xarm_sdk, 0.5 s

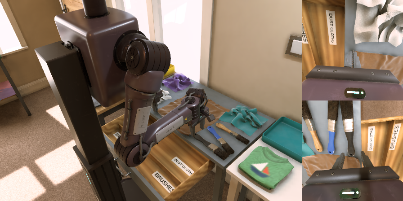R 333 -185 868, 9 0 -100, -100 0 -9, 51. L 326 129 821, 10 0 -99, 99 -1 10, 2. Base. Camera -241 -683 1613, 45 67 -59, 78 -61 -10
right.set_servo_cartesian([333.1, -185.4, 868.4, -174.8, 0.1, -89.9])
right.set_gripper_position(390)
left.set_servo_cartesian([325.5, 128.7, 821.3, 174.0, 0.3, 89.7])
left.set_gripper_position(14)
base.move(0.0, 0.0, 0.0)

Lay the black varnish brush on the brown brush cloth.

right.set_servo_cartesian([341.9, -254.3, 853.8, -177.6, -0.3, -89.8])
left.set_servo_cartesian([325.8, 128.4, 821.2, 174.1, 0.2, 89.7])
left.set_gripper_position(22)
